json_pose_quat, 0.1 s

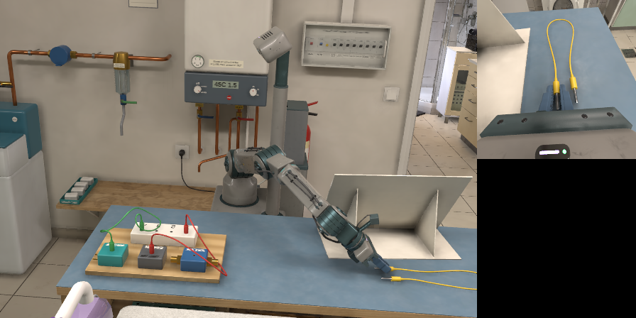R -402 625 884, -76 -5 -65, -7 100 1, 13. Base. Camera -18 1931 1705, 4 -93 -36, -100 -6 4
{"arm": {"position": [-0.402, 0.625, 0.884], "rotation": [0.420, 0.032, -0.907, 0.011], "gripper": 0.013}, "base": [0.000, 0.000, 0.000]}

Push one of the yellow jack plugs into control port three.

{"arm": {"position": [-0.363, 0.625, 0.897], "gripper": 0.000}}
